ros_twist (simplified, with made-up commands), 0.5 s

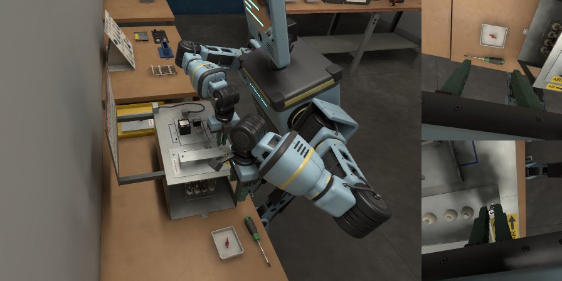R 316 65 995, -1 0 -100, -100 -5 1, 10. L 370 364 1094, 0 -1 -100, -1 -100 1, 64. Base. Camera 618 822 1715, -24 -71 -66, -96 27 6

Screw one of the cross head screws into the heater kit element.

right_twist: {linear: {x: 0.000, y: 0.000, z: -0.025}, angular: {x: 0.00, y: 0.00, z: 0.00}}
right_gripper: {position: 0.000}
left_twist: {linear: {x: 0.000, y: 0.000, z: 0.000}, angular: {x: 0.00, y: 0.00, z: 0.00}}
left_gripper: {position: 0.064}
cmd_vel: {linear: {x: 0.000, y: 0.000}, angular: {z: 0.000}}
